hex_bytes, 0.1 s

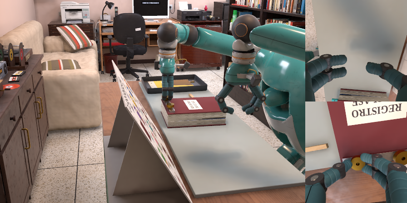R 53 393 1152, 0 100 1, 5 1 -100, 15, tips 0 -15 144, 12 16 146, -12 17 146. L 242 341 841, 1 100 -1, -98 1 -18, 30, tips 0 24 129, 12 -23 131, -12 -23 130. Base. Camera 488, 0 34 94, 100 0 0

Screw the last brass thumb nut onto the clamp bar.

7FC7F98008197F6A9EFFA800800800800800800800800800800800800800800800C31800800800800800800800800800800800800
